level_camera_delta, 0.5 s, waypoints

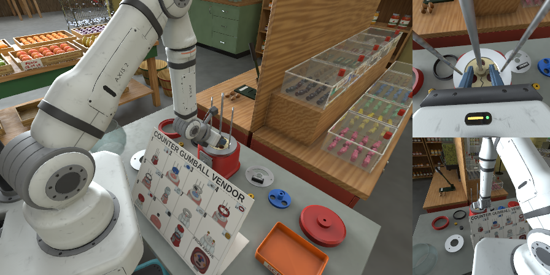R 64 567 694, 53 67 53, 71 0 -71, 36. Base. Camera 722, 1 63 78, 100 -2 0

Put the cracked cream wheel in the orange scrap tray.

R500500500500501500464 B500500500
